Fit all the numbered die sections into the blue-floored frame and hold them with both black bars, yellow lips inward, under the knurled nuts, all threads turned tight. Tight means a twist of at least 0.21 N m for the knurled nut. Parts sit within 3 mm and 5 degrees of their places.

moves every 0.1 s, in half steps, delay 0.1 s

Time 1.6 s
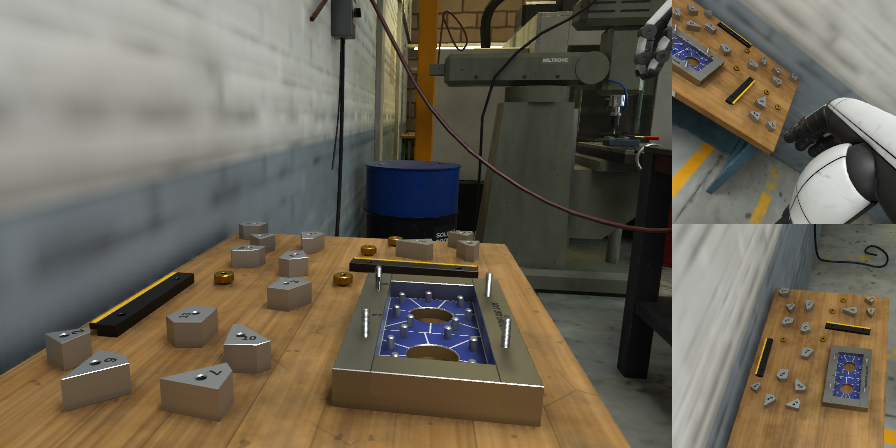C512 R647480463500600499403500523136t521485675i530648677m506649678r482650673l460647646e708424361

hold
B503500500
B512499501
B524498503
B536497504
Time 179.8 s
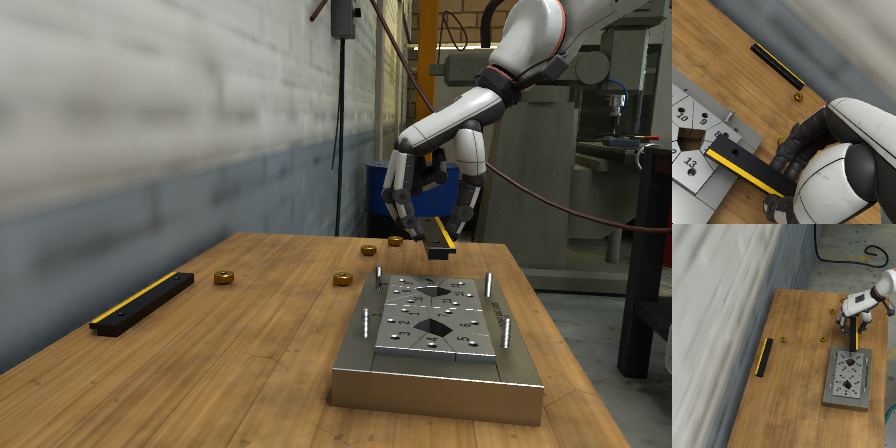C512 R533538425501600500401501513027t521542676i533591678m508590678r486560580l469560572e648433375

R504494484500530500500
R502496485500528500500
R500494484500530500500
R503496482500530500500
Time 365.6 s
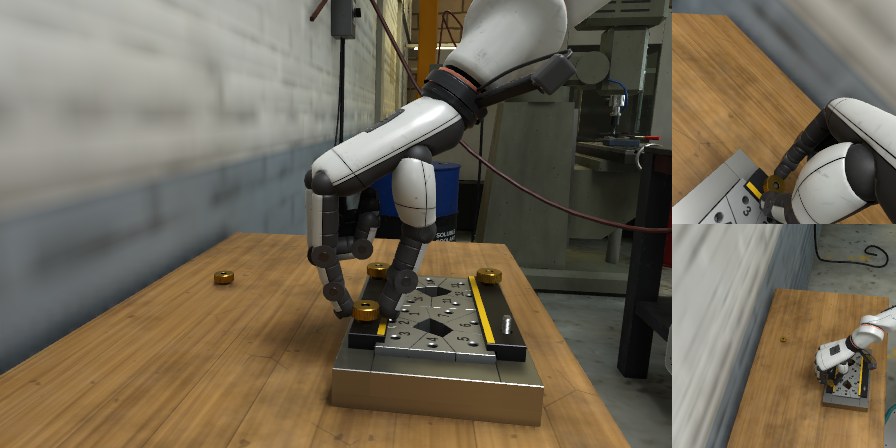C512 R505543367498600499400498492010t527543677i523585679m509563599r486558588l469558579e632432381

Rt499496500i501504500
Rt491498500i508502500
Rt483503500i515498500
Rt481508500i518493500
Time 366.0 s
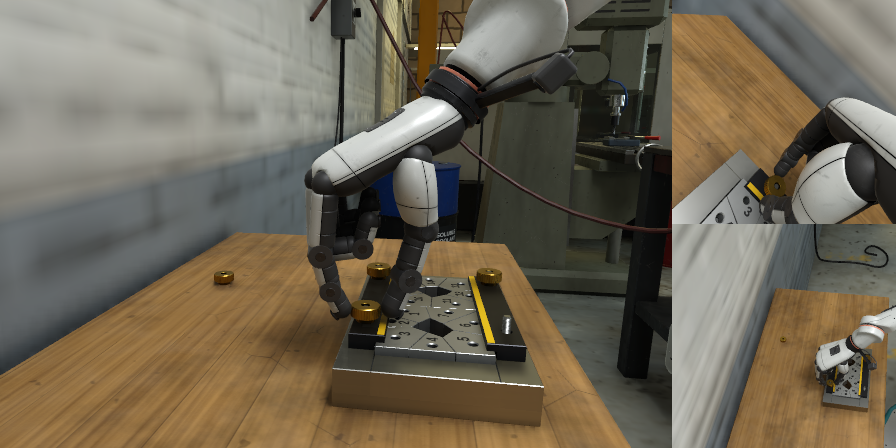C512 R505543366498600499400498492015t522539678i527589679m509563599r486558588l469558579e632432381

Rt487510499i512491499
Rt497510499i503490499
Rt506511499i495488498
Rt510512499i493488497
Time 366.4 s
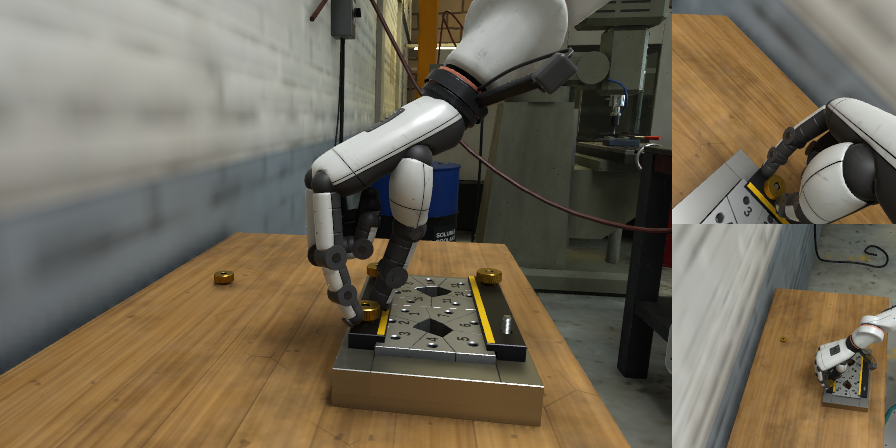C512 R505543366498600499400498492000t507549677i542578679m509563599r486558588l469558579e632432381

Rt511509499i494491497
Rt511508499i494492497
Rt512508498i493492496
Rt513508498i492492496
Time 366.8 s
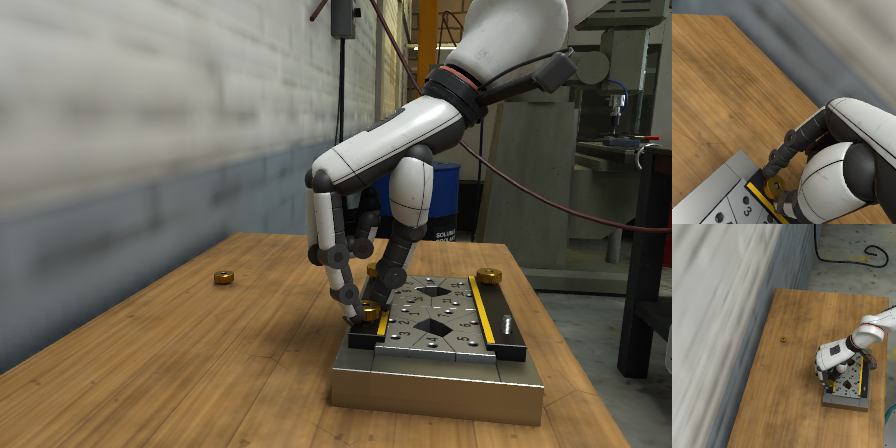C512 R505543366498600499400498492001t509549677i539579679m509563599r486558588l469558579e632432381

Rt514509497i491491495
Rt515510497i491490496
Rt515512496i492488495
Rt514514496i494487495
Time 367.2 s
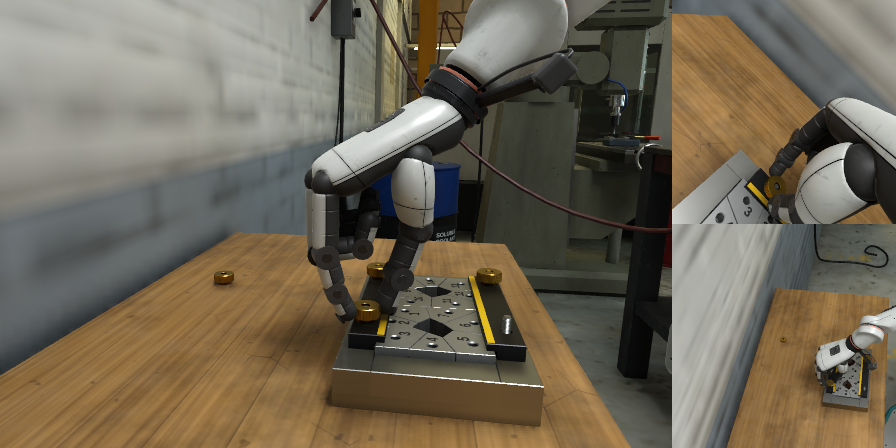C512 R505543366498600499400498492009t517543678i529585680m509563599r486558588l469558579e632432381

Rt511515496
Rt504501499i497499499
Rt502497500i499503500
hold
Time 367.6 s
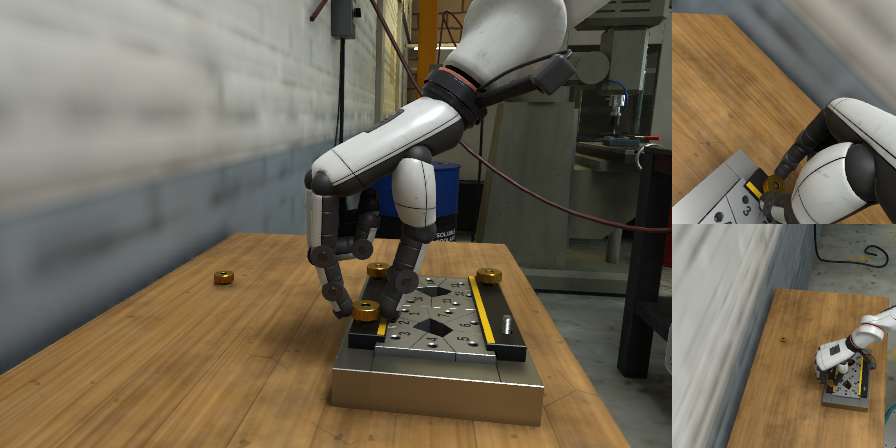C512 R505543367498600499400498492012t527542677i522586679m509563599r486558588l469558579e632432381

Rt495498500i505502500
Rt486501500i512499500
Rt481506500i518495500
Rt483509500i516492500
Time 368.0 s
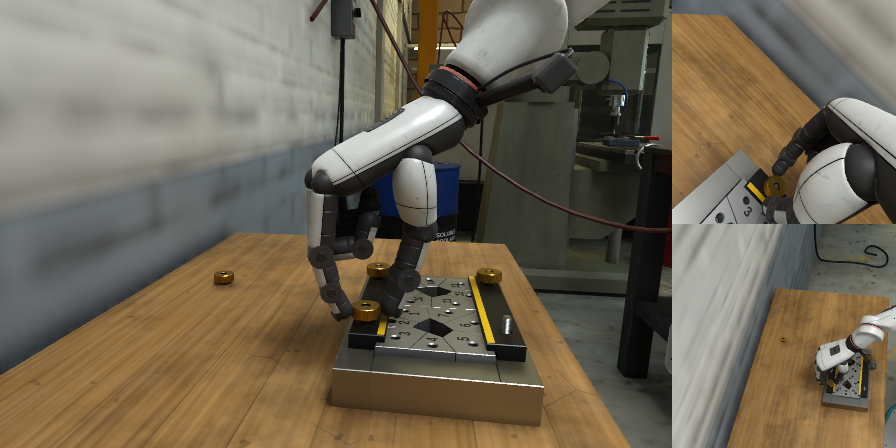C512 R505543366498600499400498492014t518540678i531588679m509563599r486558588l469558579e632432381

Rt493510499i507491499
Rt503511499i497489498
Rt509512498i492487497
Rt512508499i494491497
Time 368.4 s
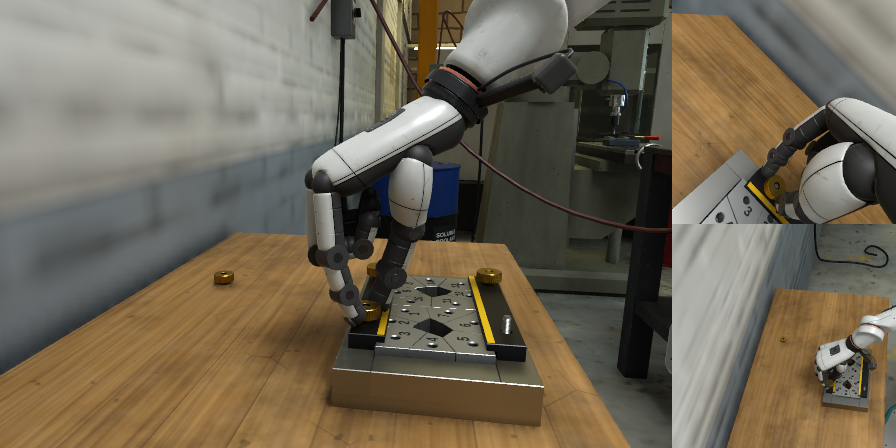C512 R505543366498600499400498492000t507550677i541577678m509563599r486558588l469558579e632432381

Ri494492497
Rt512508499i494492497
Rt513508498i493492496
Rt513509497i492492496
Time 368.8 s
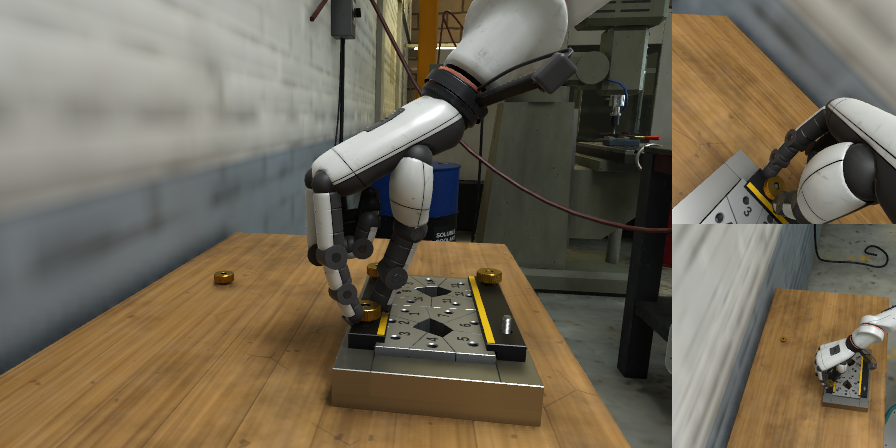C512 R505543366498600499400498492002t510548678i538579679m509563599r486558588l469558579e632432381

Rt514510497i491491496
Rt515511496i492490495
Rt514513496i493488495
Rt512514496i495487496
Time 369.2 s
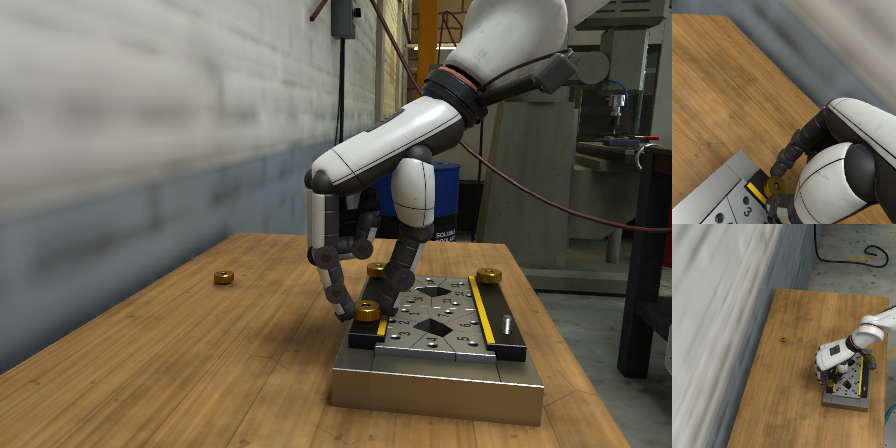C512 R505543366498600499400498492009t519543678i528585679m509563599r486558588l469558579e632432381

Rt507501500i496499500
Rt504499500i498501500
Rt502497499i499503499
Rt498497499i503503499
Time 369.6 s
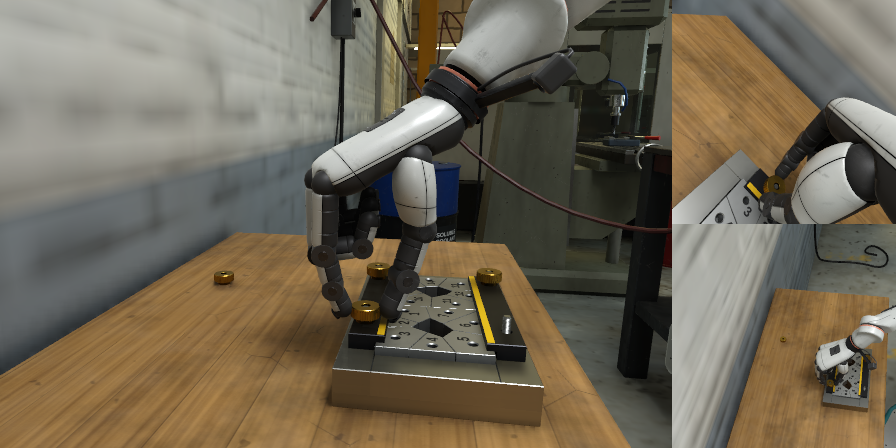C512 R505543366498600499400498492012t527541678i522587679m509563599r486558588l469558579e632432381

Rt490499500i510501500
Rt482504500i516496500
Rt481509500i517492500
Rt488510500i510491500
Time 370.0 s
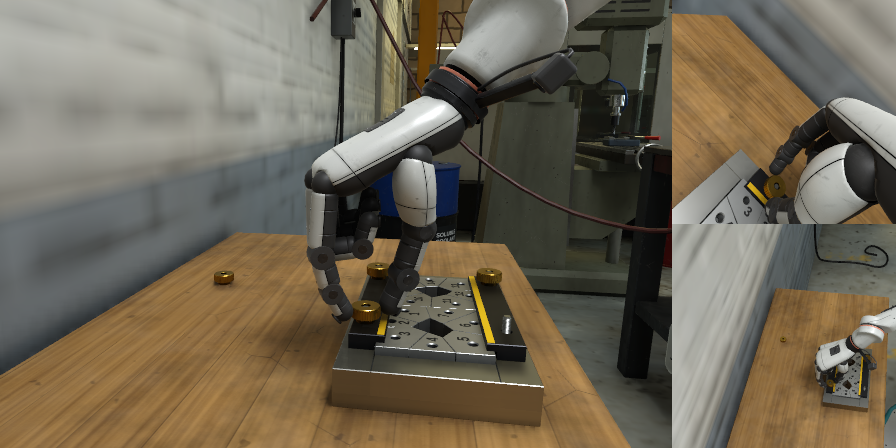C512 R505543366498600499400498492012t513542677i536586679m509563599r486558588l469558579e632432381

Rt499510500i501490499
Rt507512499i494488497
Rt511513498i493488496
Rt512509499i494491497
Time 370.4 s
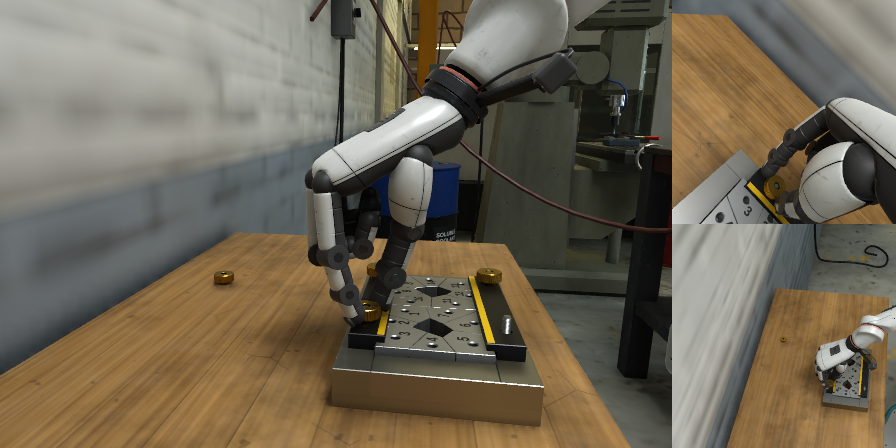C512 R505543366498600499400498492000t507549678i541578679m509563599r486558588l469558579e632432381

Ri494491497
Rt513508498i493491496
R500500500t514509497i492491496
Rt515510496i491491495
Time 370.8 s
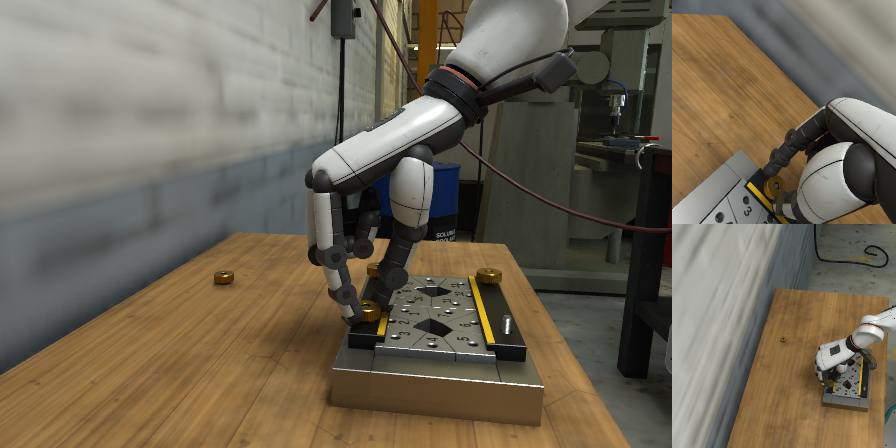C512 R505543366498600499400498492004t511547678i538580679m509563599r486558588l469558579e632432381

Rt515512496i491490495
Rt514513496i492489496
Rt512514496i494487496
Rt509515496
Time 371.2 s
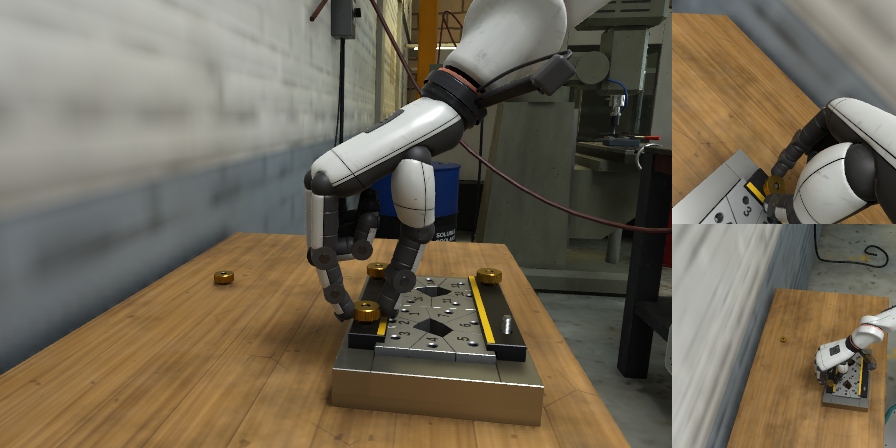C512 R505543366498600499400498492010t522543678i526585679m509563599r486558588l469558579e632432381

R502498499t504500500i497501500
Rt503497500i499504500
Rt501497499
Rt494498499i507503499
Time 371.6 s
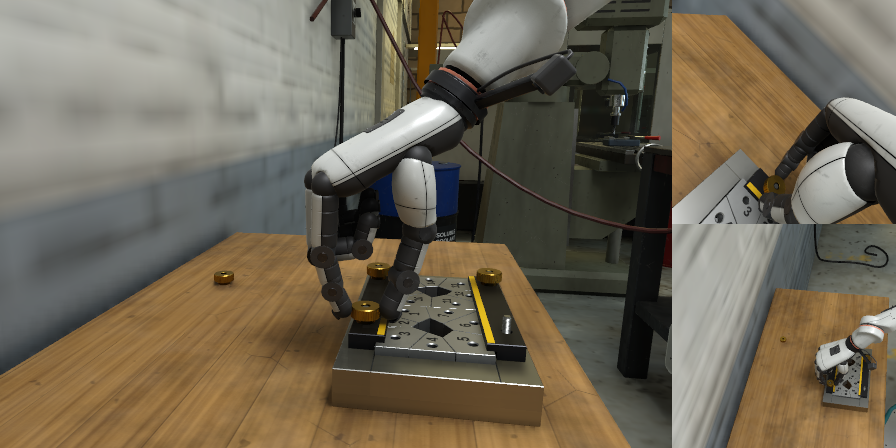C512 R505543366498600499400498492013t527541678i522587679m509563599r486558588l469558579e632432381

Rt484502500i514499500
Rt480507500i518494500
Rt485510500i513491500
Rt495510499i504490499
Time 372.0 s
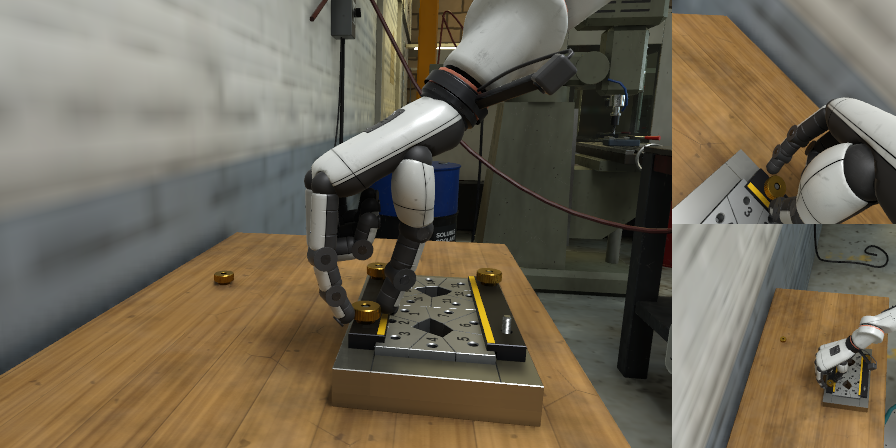C512 R505543366498600499400498492009t509544677i539585679m509563599r486558588l469558579e632432381

Rt505511499i497489498
Rt510512499i493488497
Rt512509499i494491497
Rt511508499i494492497
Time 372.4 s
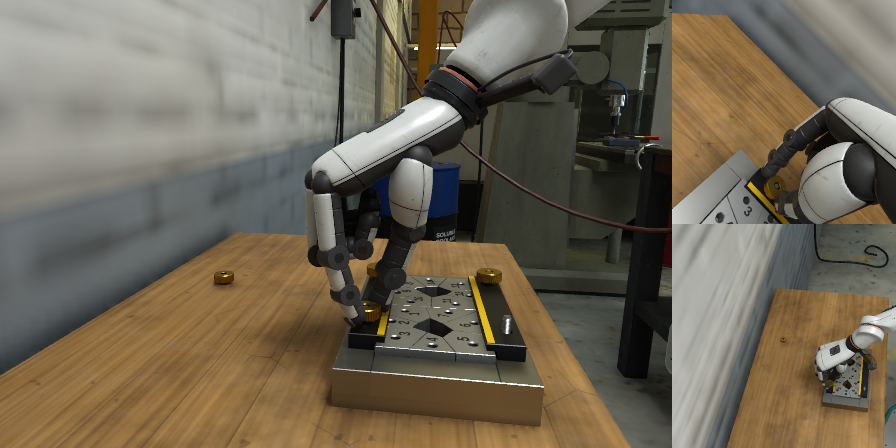C512 R505543366498600499400498492000t508550677i540577679m509563599r486558588l469558579e632432381

Rt512508498i494492496
Rt513508498i492492496
Rt514509497i491492496
Rt515510497i491491496
